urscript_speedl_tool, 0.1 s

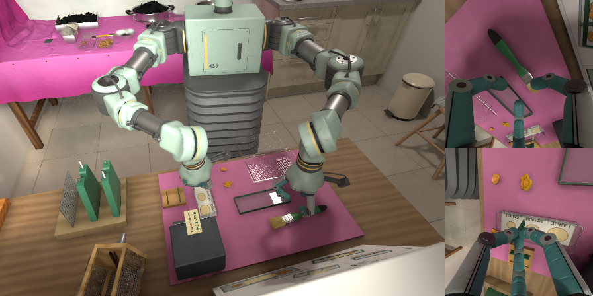R -63 626 533, 5 95 32, -16 32 -93, 0, tips 0 -10 147, 7 4 146, -6 4 146. L 212 608 451, 2 100 2, 21 2 -98, 42, tips 0 29 133, 24 -15 132, -25 -15 132. Base. Camera 688, 1 67 74, 100 -1 0

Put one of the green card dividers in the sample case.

speedl(in_tool([0.000, 0.007, 0.020, 0.00, 0.00, 0.00]), a=5) # right
rq_move(255) # right
set_thumb([0.000, 0.000, 0.000]) # right
set_index([0.000, 0.000, 0.000]) # right
set_middle([0.000, 0.000, 0.000]) # right
speedl(in_tool([0.000, 0.000, 0.000, 0.00, 0.00, 0.00]), a=5) # left
rq_move(180) # left
set_thumb([0.000, 0.000, 0.000]) # left
set_index([0.000, 0.000, 0.000]) # left
set_middle([0.000, 0.000, 0.000]) # left
set_base([0.000, 0.000, 0.00])
